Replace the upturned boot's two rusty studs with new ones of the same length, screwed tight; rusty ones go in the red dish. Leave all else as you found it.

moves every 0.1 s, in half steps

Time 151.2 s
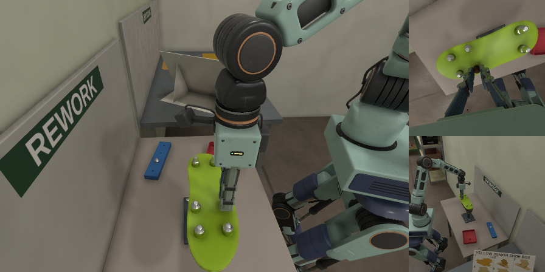C536 R511586319501600500502500600018e584473340

hold
R500500500
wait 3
R500500500500500500510
R500500500500500500507
hold
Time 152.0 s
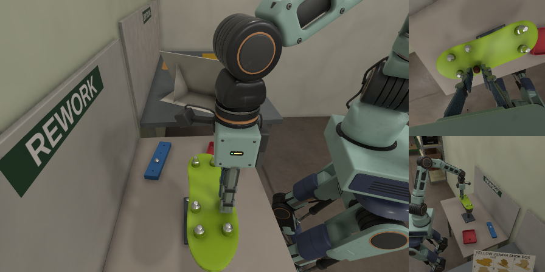C536 R511586319501600500503500600025e584473340

hold
R500498500500514500500
R500496500500548500500
R500496500500576500500
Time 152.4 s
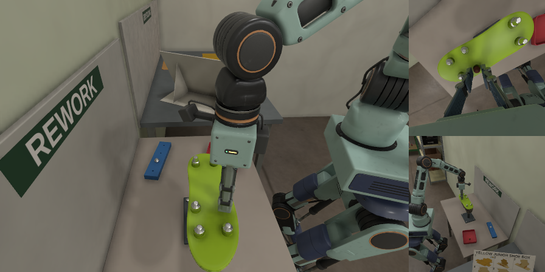C536 R511585319501600500527500596025e584473339

R500500500500584500500e510508477
R500502500500584500500
R500502500500586500500
R500502500500586500500e510510474
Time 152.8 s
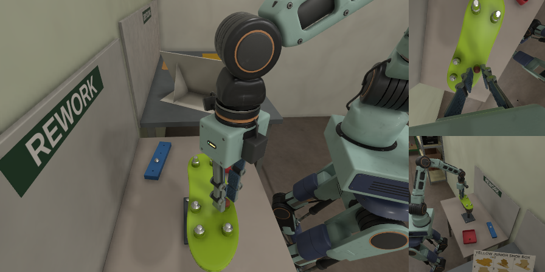C536 R511586319501600500580499560025e586475335

R501502501500586500500
R501502499500572500500
R500502500500538500500
hold
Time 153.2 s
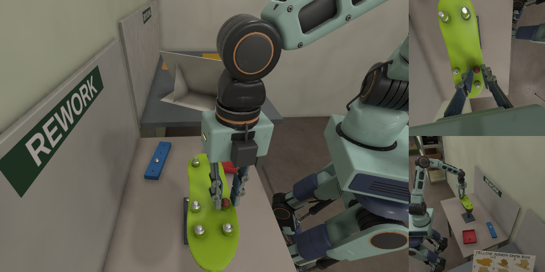C536 R511586319501600499597499522025e588477330

hold
R499500501500498500487
hold
hold
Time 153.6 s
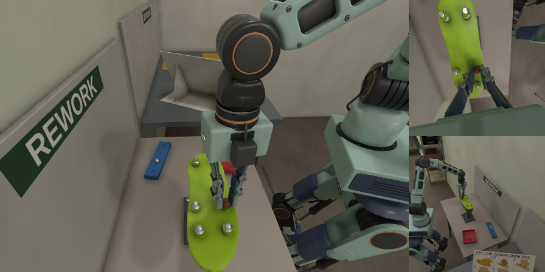C536 R511586319501600499597499523018e588477331

hold
hold
R500498500500500500493
R500498500500488500504e501502496
